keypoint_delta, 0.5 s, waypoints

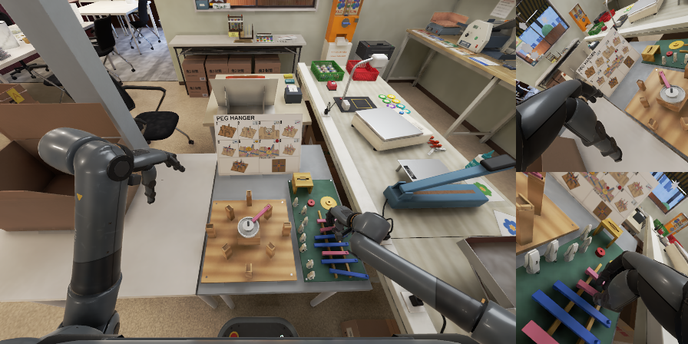R 295 713 347, 0 100 0, -17 1 99, 14, tips 17 31 123, 25 62 125, 6 62 125, -13 40 67. L -254 416 331, -1 100 -1, -33 -1 -94, 96, tips 17 13 122, 29 -106 123, 6 -107 125, -18 -107 121. Base. Head 0 49. Camera 759, 0 75 66, 100 0 0

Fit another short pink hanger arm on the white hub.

R501514500497501507499500498t500500500i500500500m500500500r500500500 L500500500 B500500500
